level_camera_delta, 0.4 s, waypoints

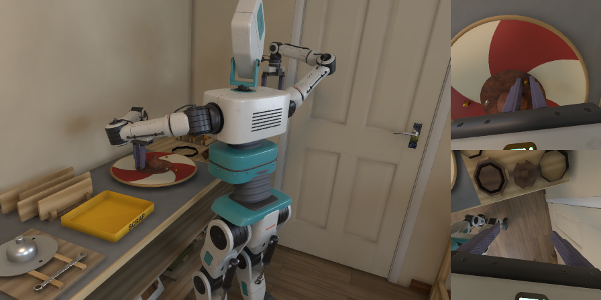R 271 325 1762, 0 100 0, 74 0 67, 128. L -385 636 1449, 0 100 0, -94 0 34, 20. Base. Camera 684, 2 35 94, 100 -5 0

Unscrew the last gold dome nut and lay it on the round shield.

L500500500500574500500 B500500500
